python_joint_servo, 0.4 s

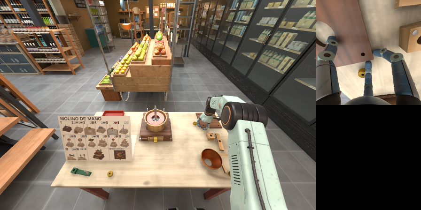R joints 14 53 65 3 53 -151, 592 -157 15, 0 0 -100, -71 71 0, 71, tips 0 -85 146, 20 11 147, -20 12 147. Torso joints 222. Base. Head 0 41. Camera 59 210 717, 75 0 -66, 0 -100 0
arm.servo_j([0.247, 0.922, 1.129, 0.056, 0.926, -2.632])
arm.gripper.move(0.071)
arm.move_thumb(0.000, -0.085, 0.146)
arm.move_index(0.020, 0.011, 0.147)
arm.move_middle(-0.020, 0.012, 0.147)
torso.move(0.222)
base.move(0.000, 0.000, 0.000)
head.move(-0.001, 0.722)

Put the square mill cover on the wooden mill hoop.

arm.servo_j([0.247, 0.928, 1.128, 0.057, 0.919, -2.632])
arm.gripper.move(0.067)
arm.move_thumb(0.000, -0.077, 0.147)
arm.move_index(0.020, 0.013, 0.147)
arm.move_middle(-0.020, 0.011, 0.147)
